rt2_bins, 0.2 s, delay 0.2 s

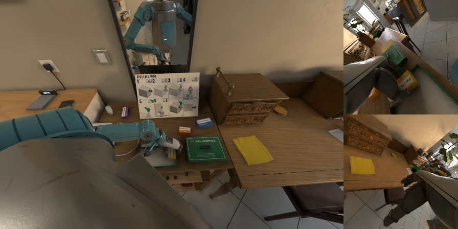R 451 -370 290, 0 0 -100, 100 0 0, 96, tips 15 -12 123, 21 106 124, 4 106 125. L 306 232 33, 0 0 -100, -69 72 0, 39, tips 15 -18 124, 21 -71 125, 4 -71 125. Base. Head 42 48. Camera 104 53 632, 50 45 -74, 67 -74 0

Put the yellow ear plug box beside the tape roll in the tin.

0 128 128 128 128 128 128 0 128 128 128 128 128 128 128 128 128 128 128 129 128 128 128 146 128 133 128 128 126 128 128 125 128 128 128 128 128 128
